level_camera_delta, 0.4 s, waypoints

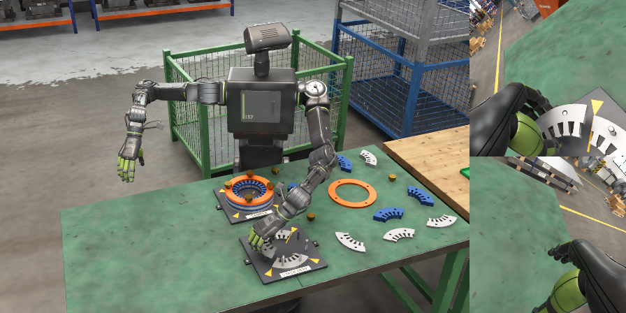R -404 1049 1577, 1 100 0, -25 0 -97, 96, tips 15 -12 123, 21 106 124, 4 106 125, -13 107 122, -28 104 102. L 82 1141 1258, -5 99 9, 95 2 31, 42, tips 15 -18 124, 21 -75 126, 4 -75 125, -13 -72 122, -28 -71 109. Base. Camera 1217, -1 53 85, 100 1 0

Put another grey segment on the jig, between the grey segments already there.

R500500500 L501509500500500500485t501477495i500513498m500506499r500504499l500500500 B500500500
